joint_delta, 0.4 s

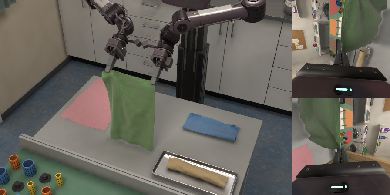R joints 54 39 -61 100 -38 -60 10, 659 -125 1187, 81 0 -59, 59 0 81, 2. L joints 85 32 -96 96 -47 -51 46, 660 80 1186, 80 0 -59, -59 0 -80, 2. Torso joints 944. Base. Camera 1770 570 2069, -71 -33 -62, -42 91 -1

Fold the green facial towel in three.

R484478473494526482500498 L485538478526532510479498 B500500500
